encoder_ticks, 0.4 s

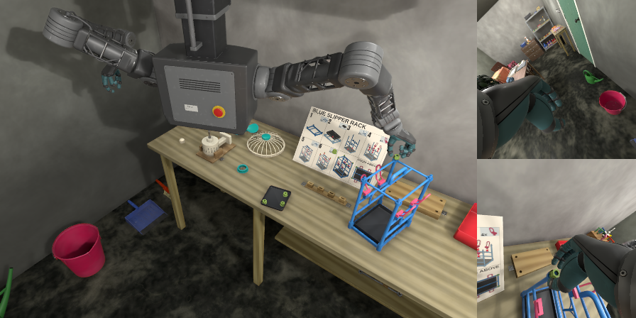R joints 46 138 -95 121 -135 32 -82, 136 -715 298, 0 0 -100, 28 -96 0, 29, tips 15 25 124, 24 69 125, 6 69 125, -10 40 66. L joints 43 144 -54 140 108 -101 166, 113 522 453, -1 1 -100, 95 -30 -1, 26, tips 15 -26 124, 24 -68 126, 6 -67 125, -10 -40 66. Torso joints 516. Base. Camera -968 -420 1078, 74 25 -63, 29 -96 -3
2568,3622,964,3427,511,2408,1111,29,15,25,124,24,69,125,6,69,125,-10,40,66,2533,3690,1433,3644,3274,900,3935,26,15,-26,124,24,-68,126,6,-67,125,-10,-40,66,516,0,0,2048

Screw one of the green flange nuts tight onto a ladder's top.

2568,3623,960,3425,510,2404,1111,29,15,25,124,24,69,125,6,69,125,-10,41,65,2533,3690,1433,3644,3274,900,3935,27,15,-25,124,24,-68,126,6,-68,125,-10,-41,65,516,0,0,2048
